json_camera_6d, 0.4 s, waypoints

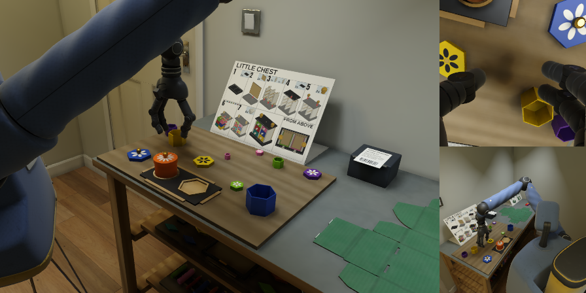R -152 -57 1138, -3 91 42, -86 -24 45, 63, tips 0 -43 176, 15 43 178, -15 43 178. Base. Camera 545, 2 -91 -42
{"arm": {"position": [-0.152, -0.057, 1.138], "rotation": [-0.510, 0.352, -0.785, -0.860, -0.237, 0.452], "gripper": 0.063, "thumb": [0.000, -0.043, 0.176], "index": [0.015, 0.043, 0.178], "middle": [-0.015, 0.043, 0.178]}, "base": [0.000, 0.000, 0.000]}

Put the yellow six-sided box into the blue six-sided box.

{"arm": {"position": [-0.150, -0.086, 1.243], "rotation": [-0.539, 0.349, -0.767, -0.842, -0.248, 0.479], "gripper": 0.062, "thumb": [0.000, -0.044, 0.176], "index": [0.015, 0.042, 0.178], "middle": [-0.015, 0.042, 0.178]}, "base": [0.000, 0.000, 0.000]}
